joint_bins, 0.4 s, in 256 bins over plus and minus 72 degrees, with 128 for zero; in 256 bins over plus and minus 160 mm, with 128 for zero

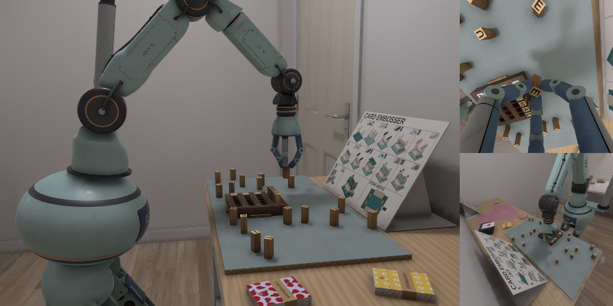R joints -8 28 100 -1 44 60, 488 73 123, 0 0 -100, 62 -78 0, 16, tips 0 -15 146, 14 8 147, -14 8 147. Torso joints 269. Base. Camera 189 -1007 364, 11 98 -18, 99 -12 -3

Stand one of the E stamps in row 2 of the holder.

144 113 157 131 114 42 2 128 128 128 128 128 128 128 128 128 128 128 128 128
